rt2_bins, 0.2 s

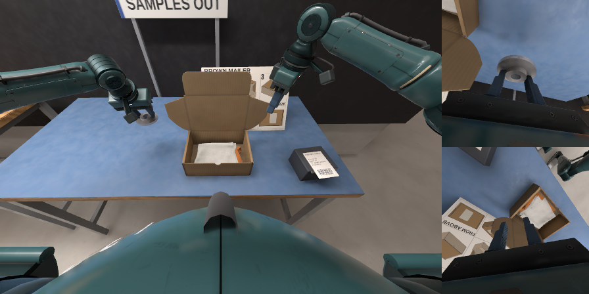R 516 -168 263, 5 15 -99, -82 57 4, 34. L 564 283 197, 45 6 -89, -12 99 1, 41. Base. Head 0 49. Camera 107 0 529, 66 0 -75, 0 -100 0

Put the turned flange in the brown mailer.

0 155 126 130 132 123 174 176 100 101 126 129 132 124 204 128 128 128 128 128
